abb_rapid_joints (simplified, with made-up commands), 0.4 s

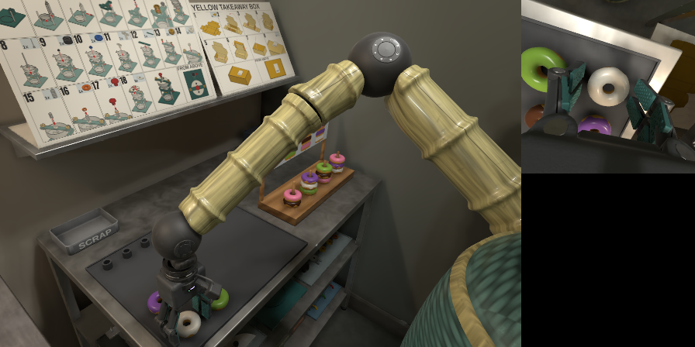R joints 128 -12 62 103 -53 -53 70, 492 314 27, -1 0 -100, -37 93 1, 74. Torso joints 456. Base. Camera 30 417 647, 75 -44 -49, -48 -87 4
MoveAbsJ [127.8,-11.6,62.1,102.6,-52.6,-53.0,69.9], v10, fine, tool0;
g_MoveTo 73.6;
Set_torso [455.6];
Set_base [0.0,0.0,0.0];

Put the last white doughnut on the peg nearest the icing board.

g_MoveTo 47.6;
